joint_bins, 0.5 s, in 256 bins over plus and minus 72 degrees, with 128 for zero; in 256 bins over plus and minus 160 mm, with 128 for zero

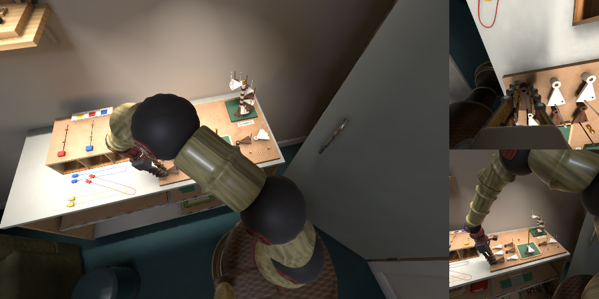R joints -47 29 29 82 -12 52 -30, 454 389 50, -2 -25 -97, 100 -8 0, 17. Torso joints 250. Camera 43 185 874, 49 -10 -86, -19 -98 1

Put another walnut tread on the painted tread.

130 118 124 132 130 138 128 1 128
